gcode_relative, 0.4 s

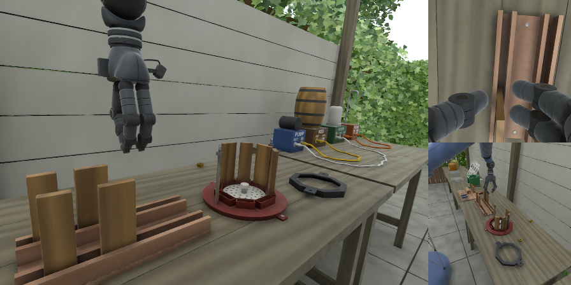R 703 -429 199, -1 -1 -100, -84 54 1, 24, tips 0 -24 176, 15 23 178, -15 22 178. Base. Camera 409 -43 297, 27 -94 -20, -96 -29 6

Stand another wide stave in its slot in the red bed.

G91 G1 X29.9 Y55.1 Z-2.7
